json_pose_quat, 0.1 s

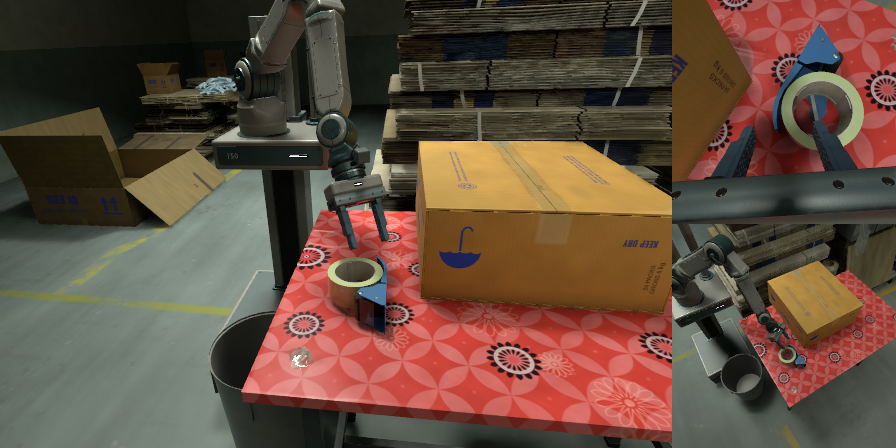R 573 362 852, 47 31 -83, 56 -83 0, 60. Camera 1268 409 1214, -89 -14 -43, -14 99 -4
{"arm": {"position": [0.573, 0.362, 0.852], "rotation": [0.085, -0.914, -0.279, -0.283], "gripper": 0.060}}

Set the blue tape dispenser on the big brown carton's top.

{"arm": {"position": [0.590, 0.375, 0.824], "rotation": [0.081, -0.917, -0.284, -0.268]}}
